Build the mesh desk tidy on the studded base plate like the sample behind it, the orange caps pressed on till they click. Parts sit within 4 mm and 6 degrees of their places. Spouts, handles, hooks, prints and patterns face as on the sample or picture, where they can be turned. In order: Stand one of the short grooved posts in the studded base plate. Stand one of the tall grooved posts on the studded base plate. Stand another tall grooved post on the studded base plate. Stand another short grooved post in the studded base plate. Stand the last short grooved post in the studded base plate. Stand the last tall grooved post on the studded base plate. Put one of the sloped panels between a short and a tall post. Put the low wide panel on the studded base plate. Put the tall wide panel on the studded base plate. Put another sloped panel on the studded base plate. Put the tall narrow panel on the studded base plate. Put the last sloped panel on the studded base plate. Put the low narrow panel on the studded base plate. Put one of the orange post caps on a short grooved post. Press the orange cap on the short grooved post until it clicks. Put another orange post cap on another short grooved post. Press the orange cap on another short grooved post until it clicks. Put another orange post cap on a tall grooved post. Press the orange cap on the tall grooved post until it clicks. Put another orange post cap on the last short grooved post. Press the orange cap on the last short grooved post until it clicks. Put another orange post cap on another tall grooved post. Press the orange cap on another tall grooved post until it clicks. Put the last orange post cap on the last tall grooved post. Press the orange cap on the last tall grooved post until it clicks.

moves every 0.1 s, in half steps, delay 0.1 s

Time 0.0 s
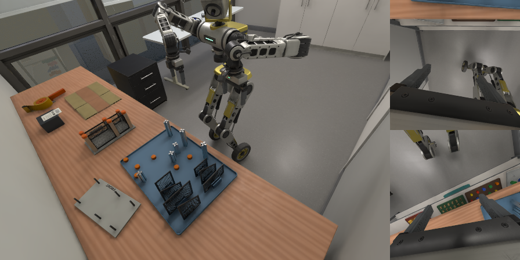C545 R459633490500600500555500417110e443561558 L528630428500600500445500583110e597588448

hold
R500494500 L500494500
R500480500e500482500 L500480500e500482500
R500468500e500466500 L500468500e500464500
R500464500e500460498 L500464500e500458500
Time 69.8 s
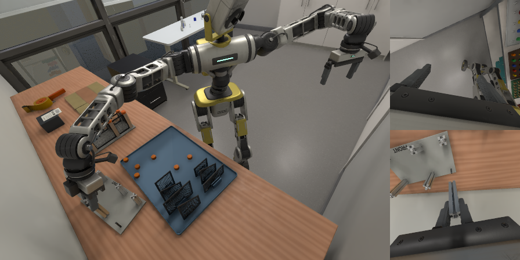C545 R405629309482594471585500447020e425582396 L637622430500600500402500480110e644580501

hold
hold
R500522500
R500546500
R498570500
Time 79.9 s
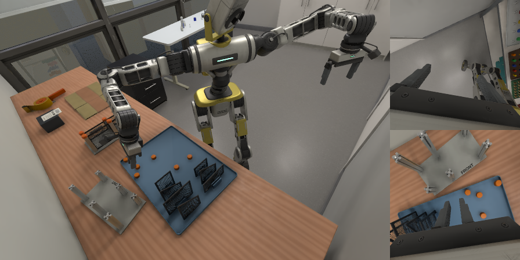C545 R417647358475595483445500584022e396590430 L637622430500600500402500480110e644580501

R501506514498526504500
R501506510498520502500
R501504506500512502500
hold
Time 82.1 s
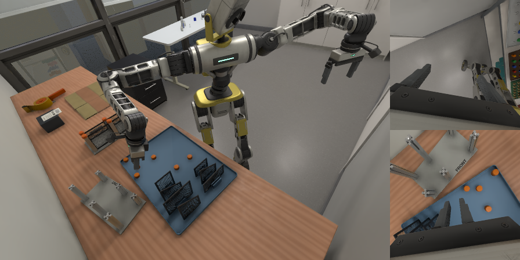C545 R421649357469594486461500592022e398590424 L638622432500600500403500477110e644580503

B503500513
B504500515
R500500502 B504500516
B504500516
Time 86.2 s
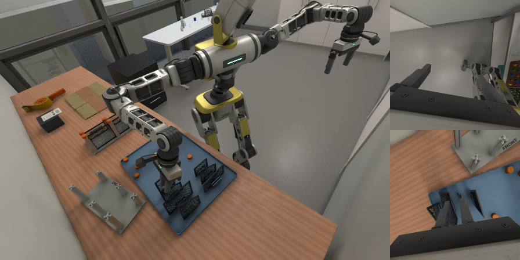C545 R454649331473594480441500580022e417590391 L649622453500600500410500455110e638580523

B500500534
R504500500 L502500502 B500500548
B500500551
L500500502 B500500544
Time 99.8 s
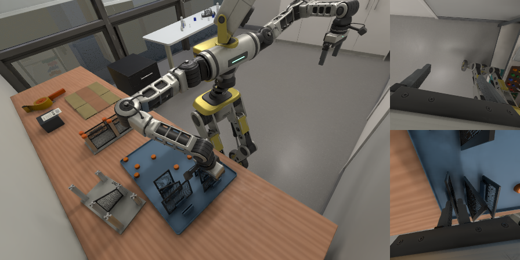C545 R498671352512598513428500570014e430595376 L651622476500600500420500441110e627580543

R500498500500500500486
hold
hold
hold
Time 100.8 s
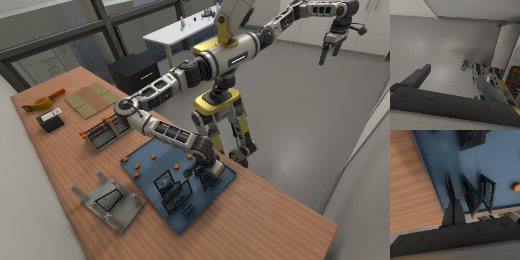C545 R498666352513598512428500570002e429595377 L651622476500600500420500441110e627580543

R494418499500502500500
R486430501500504500500
R464436501500512500500
R442436501500520500500
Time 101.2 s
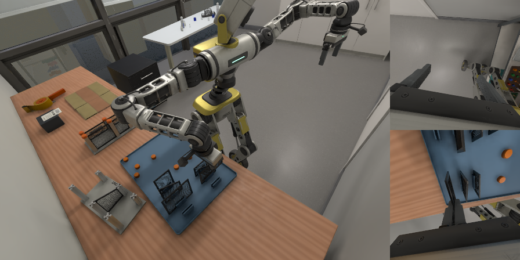C545 R497649352513598512429501571002e427594380 L651622476500600500420500441110e627580543

R420446499500528500500e459526557 Le500498500
R408460500502532500500e460538563
R400474499502534500500
R394484501502536502500
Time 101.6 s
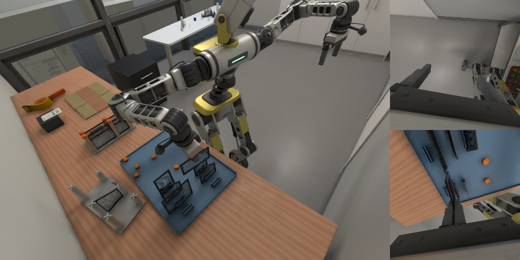C545 R481638352516598509444501583002e418599392 L651622476500600500420500441110e627580543

R394492501500538502500e470514572
R394498501500538502500e471496574
R394502501500538502500e476482572
R394504499500536500500e480472569
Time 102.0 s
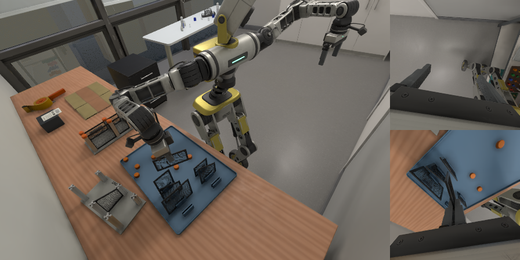C545 R459635352517598505469500595002e411602407 L651622476500600500420500441110e627580543

R392508499500536500500e487478557
R392510499500536502500 Le500502500
R394514499500538502500
R394516501500538500500
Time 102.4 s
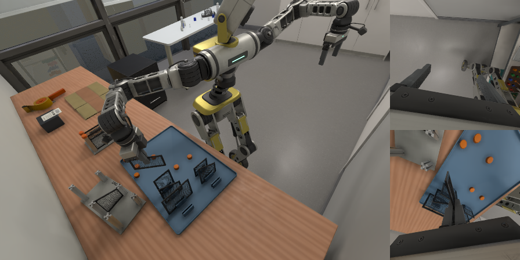C545 R435637352518598501495500600002e408599420 L651622476500600500420500441110e627579543

R394518501500536500500
R396522501500536502500
R396524499500536502500
R398526499500536502500e500506498
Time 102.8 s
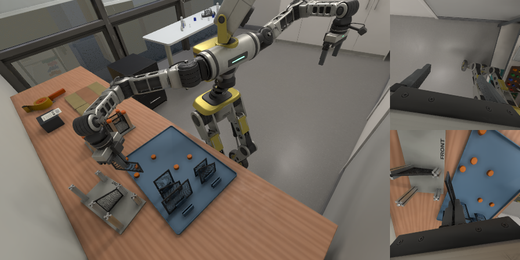C545 R413641353518598496523500597002e408599426 L651622476500600500420500441110e627580543

R408526500500532500500
R422526499500526500500
R440522499500520502500
R456520498500516502500
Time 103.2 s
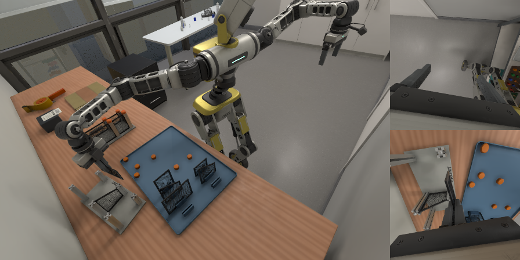C545 R392646353517598492545499589002e408599425 L650622476500600500420500441110e627580543

R476516500
R490510499500504500500
R498504500
hold
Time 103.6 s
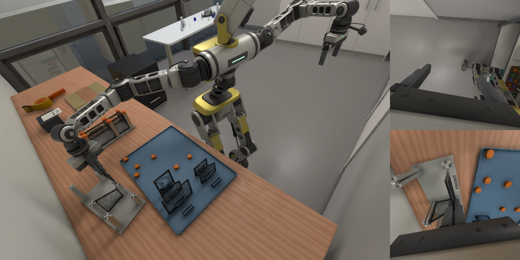C545 R386650353515598491552500585002e408600423 L651622476500600500420500441110e627580543

R500500500
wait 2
R500504498
R498508498500498502500
R498510500
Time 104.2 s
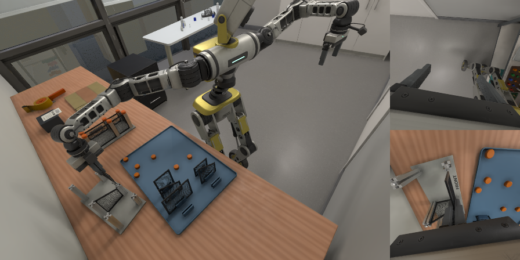C545 R386650353515598491552500585002e408600423 L651622476500600500420500441110e627580543

R500510500
R500510500
R500510500
R500512500
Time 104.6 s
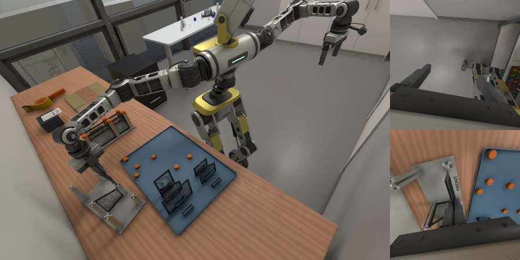C545 R386653352514599491552500586002e408600423 L651622476500600500420500441110e627580543

R500514500
hold
hold
hold
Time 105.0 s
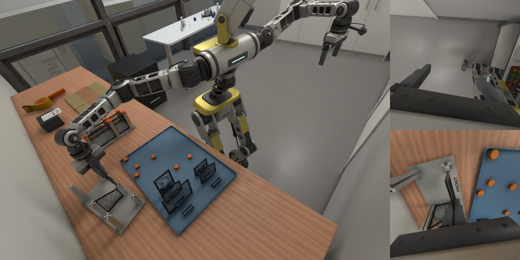C545 R386655353515599491552500586002e408601423 L651622476500600500420500441110e627580543

R500520500e502512502
R500542500e502522498
R500556500
R500558500
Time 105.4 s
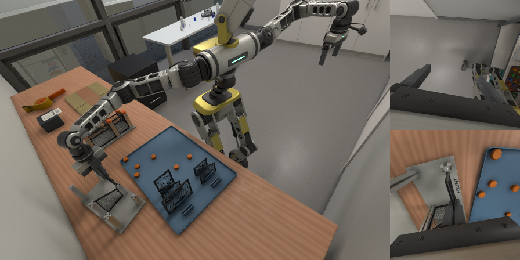C545 R386659353515599491552500586002e408603423 L651622476500600500420500441110e627580543

R500546500
R500530498
R500516498
R500508500
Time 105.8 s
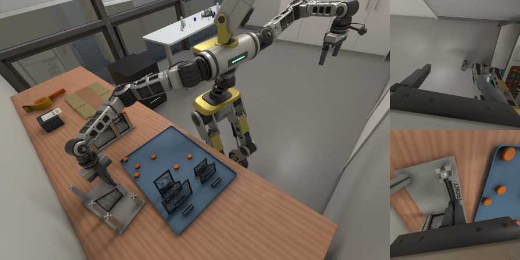C545 R386669353515599491552500586002e409606422 L651622476500600500420500441110e627580543

hold
hold
R500504500500500500520
hold
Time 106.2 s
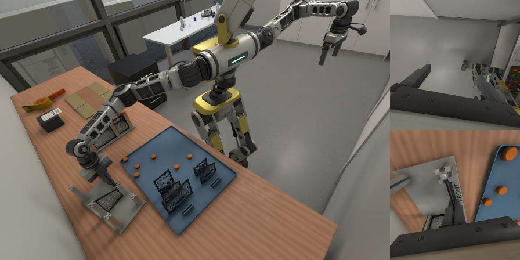C545 R386670353515598491552500586002e409606422 L651622476500600500420500441110e627580543

hold
hold
R500482500
R500452500
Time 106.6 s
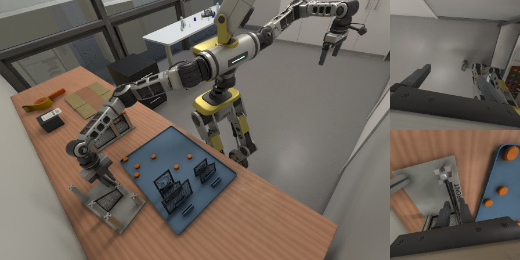C545 R386670352515598491552500585022e409606422 L651622476500600500420500441110e627580543

R508440499502496502500e497484506
R522450496503490506500
R539466489505482508500
R551474486507474511500
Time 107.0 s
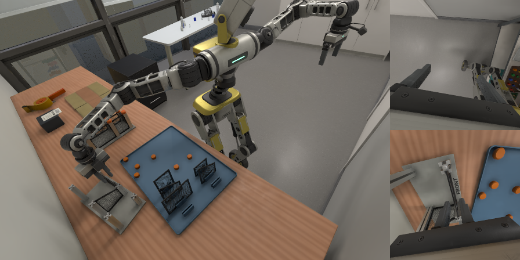C545 R388660352513599492549501587022e408603423 L651622476500600500420500441110e627580543

R560478483505470512500
R566482484505468514500
R568484482505468516500
R566486482505468516500e502490476
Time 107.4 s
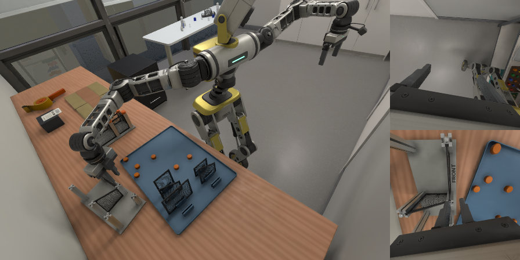C545 R400655349505600498530501596022e408599421 L651622476500600500420500441110e627580543

R566488482503468516500e504498474
R566488480503466516500 Le500500500
R566488480501466516500
R566490480501468516500
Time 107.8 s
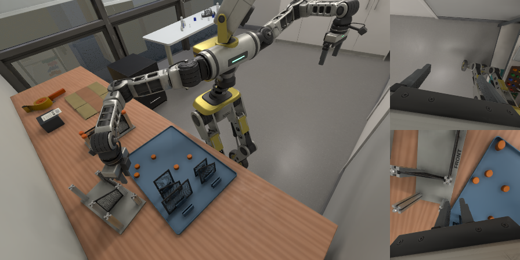C545 R414652345492600500505500600022e409598416 L651622476500600500420500441110e627580543

R566488478499468516500
R566492478497468516500
R566492480497468516500
R566492478497468514500
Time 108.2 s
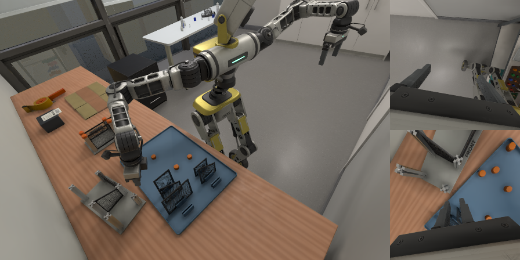C545 R429650340480598496481500598022e411596408 L651622476500600500420500441110e627580543

R566494478495466514500
R566494476495466516500
R568494476493468515500
R568496476493468513500
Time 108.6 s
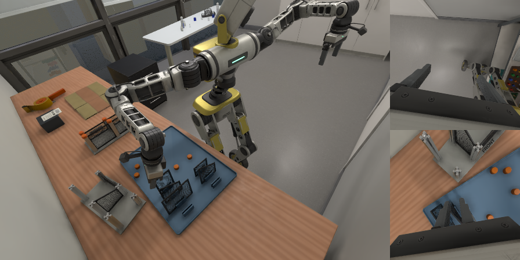C545 R443648335471595486457500590022e414594399 L651622476500600500420500441110e627580543

R564498478491470511500
R558500479491472511500
R550502482493476509500
R537504487495482506500
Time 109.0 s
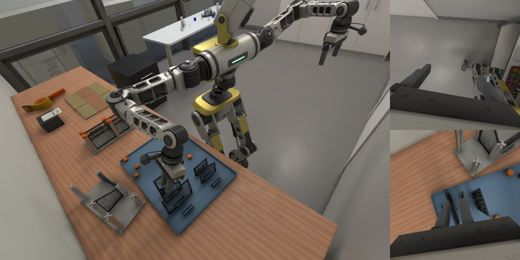C545 R457648330466590473438500579022e419594390 L651622476500600500420500441110e627580543

R525506492496488504500
R512506495
R506504499498498502500
hold
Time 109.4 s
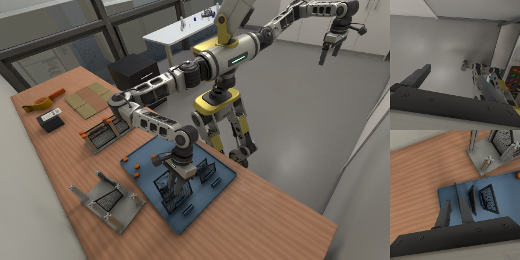C545 R463649328466588468431500572022e422594386 L651622476500600500420500441110e627580543

R500500500
hold
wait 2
R495504506502500498500
R493510509
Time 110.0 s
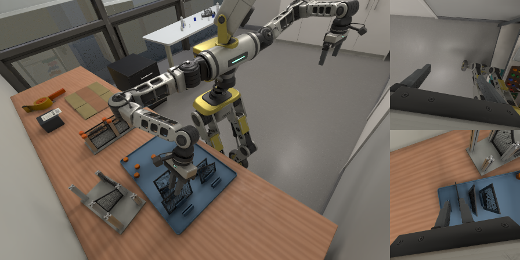C545 R463649328466588467431500572022e422594386 L651622476500600500420500441110e627580543

R491522511
R493530509
R497538506
R500538502
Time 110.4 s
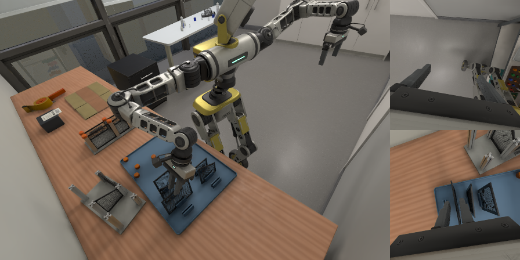C545 R461653330466588468431500572022e421594388 L651622476500600500420500441110e627580543

R500530500
R500518500
hold
R500502500
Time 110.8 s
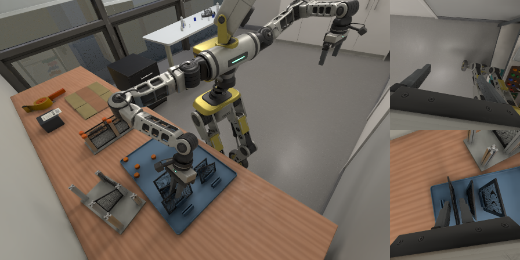C545 R461659330466588468431500572022e421594387 L651622476500600500420500441110e627580543

R500500500500502500478
hold
R500500500500500500500
hold
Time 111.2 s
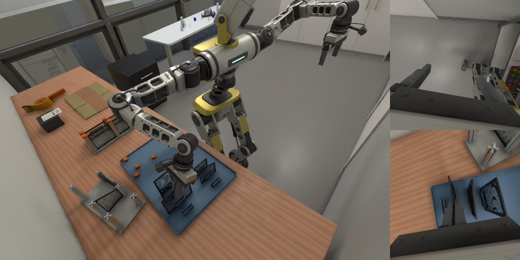C545 R461660330466588468431500573003e421594386 L651622476500600500420500441110e627580543

hold
hold
R498470502
R498440502
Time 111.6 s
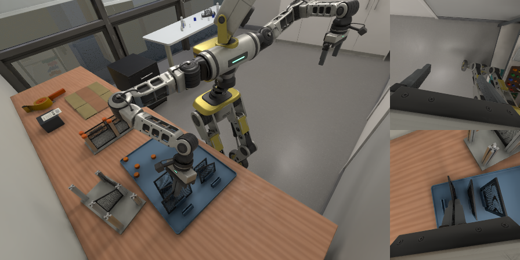C545 R461660330467588468431501572002e421594387 L651622476500600500420500441110e627580543

R498430502
R492432501500502500500
R482424498500508500500
R468416499500514500500
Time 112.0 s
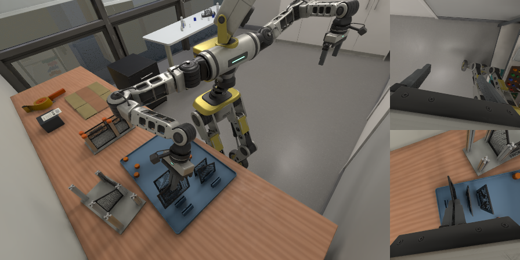C545 R460646330466589468431500573002e420594389 L651622476500600500420500441110e627580543

R448418499500522500500e491504511
R430424500500528500500e489506515
R418438499500532500500e489504515
R412452500500536502500e491502515
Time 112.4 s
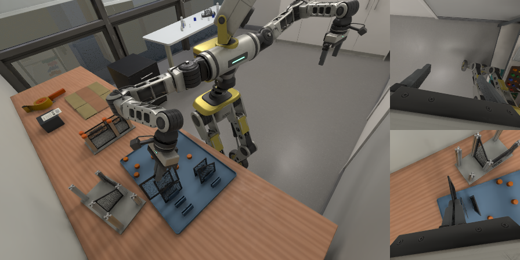C545 R450629330462589474443500582002e418594392 L651622476500600500420500441110e627581543

R410466500500538502500e492502517
R410474500500536502500
R410482500500536502500
R409490502500536500500e493492511
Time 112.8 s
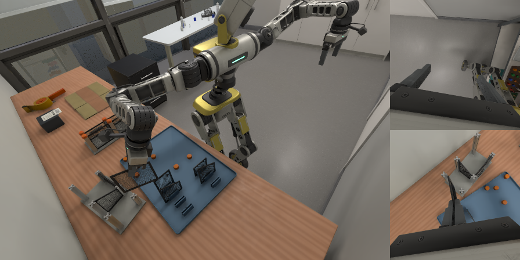C545 R431621330456589485467500594002e416594395 L651622476500600500420500441110e627580543

R409494502500538500500e495484512 Le498494502
R412498500500538502500e497478510
R414502500500536502500e500474504 Le502508498
R414504500500536502500e502478500
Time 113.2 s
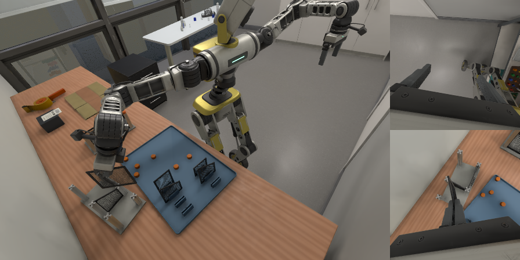C545 R411619331454589498495499600002e415591397 L650622476500600500420500441110e627579543

R411506502500536502500
R414510498498536500500
R414516498500536500500
R414518498500534502500
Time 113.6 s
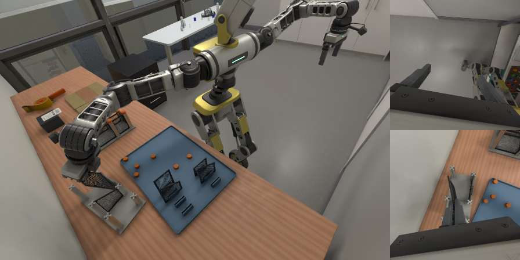C545 R393621331455589511522499598002e416589395 L651622476500600500420500441110e627580543

R422518499500532502500
R434520500500528502500
R448520499500522502500
R462518499500514502500
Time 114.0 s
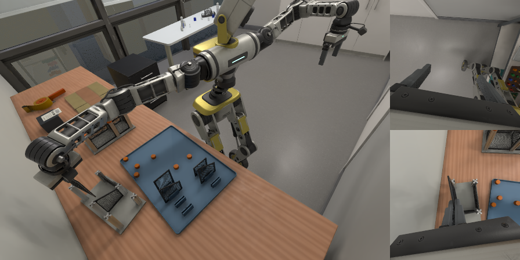C545 R376625332459589522545499589002e422591386 L651622476500600500420500441110e627580543

R480514498500508502500
R492510497
R498504498
R500500498500500500500
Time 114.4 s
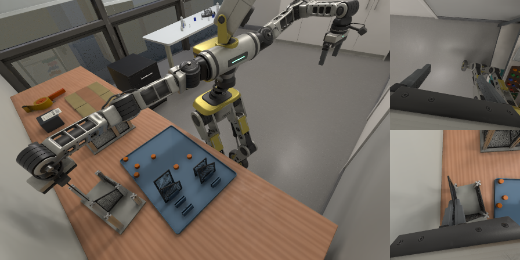C545 R370628332460588525552500586002e426592381 L651622476500600500420500441110e627580543

R500500498
hold
hold
R502504498
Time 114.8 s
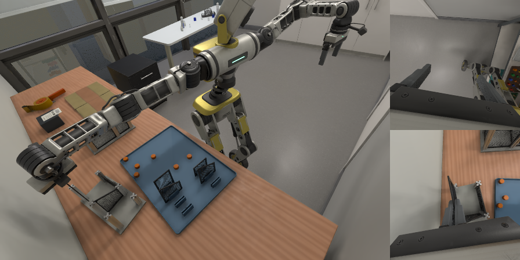C545 R370629331460588525552500586002e427592380 L651622476500600500420500441110e627580543

R504508498
R502510500
R500508500
R500508500
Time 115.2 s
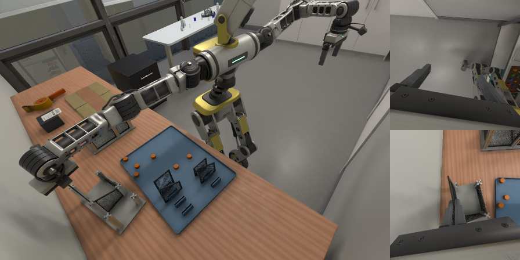C545 R370630331460588525552500586002e426593381 L651622476500600500420500441110e627580543

R502510500
R500512502
R500514502
hold
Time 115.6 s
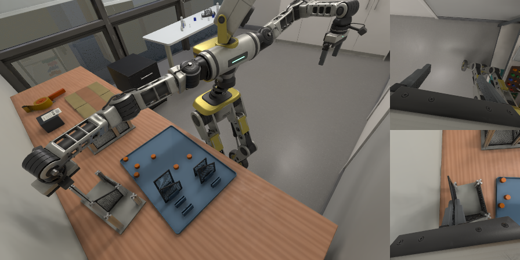C545 R370633331460588525552500586002e425593381 L651622476500600500420500441110e627580543

hold
hold
R500518500
R500540500
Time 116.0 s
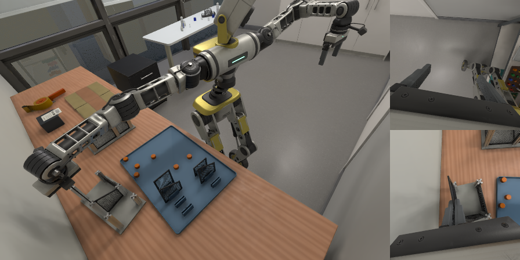C545 R371634331460588524552500586002e425593382 L651622476500600500420500441110e627580543

R500560498
R500572500
R500578500
R500574500
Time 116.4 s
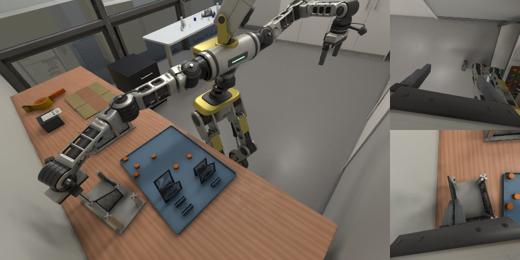C545 R370647331460588525552500586002e425594382 L651622476500600500420500441110e627580543

R502558500
R502538500498500500500
R500518500
R500508498
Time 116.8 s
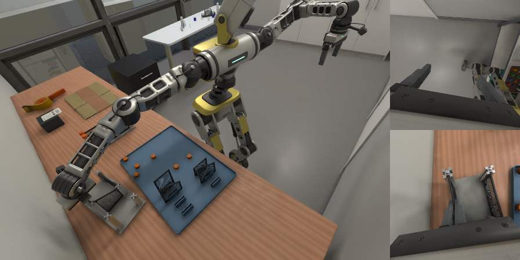C545 R370658332460588524552500586002e426597381 L651622476500600500420500441110e627580543

hold
hold
R502506498500500500520
hold
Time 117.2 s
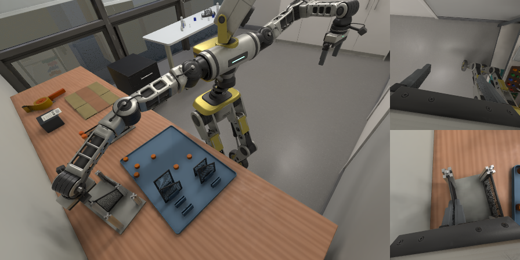C545 R370658332460588524552500585005e426597381 L651622476500600500420500441110e627580543

hold
hold
R500492500
R498466500
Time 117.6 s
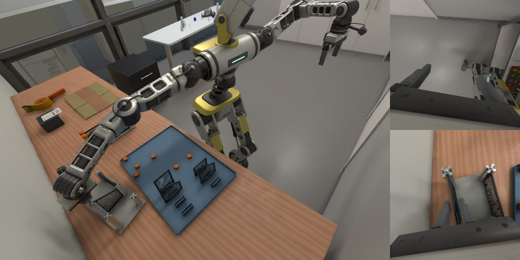C545 R371659331460588524552500585022e426597381 L651622476500600500420500441110e627580543

R502440500500498500500
R518442502500492498500
R536462501500484498500e466468545
R554478503498476498500e463468555
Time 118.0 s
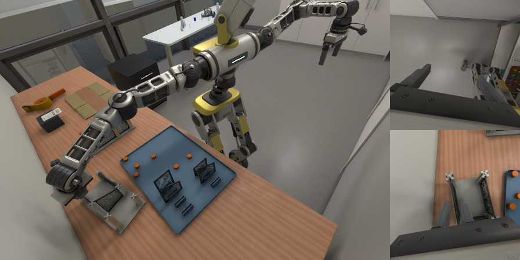C545 R373649331459589522548500588022e423593384 L651622476500600500420500441110e627580543

R568486504498470496500
R576490507500466496500
R580492505500464496500
R582496505498462496500
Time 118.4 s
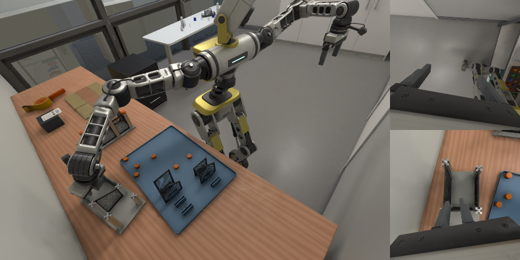C545 R388646332457590512527500596022e416586396 L651622476500600500420500441110e627580543

R582498505498462496500
R582498505501464494500
R584500503501464494500
R584502503500464496500e495502512
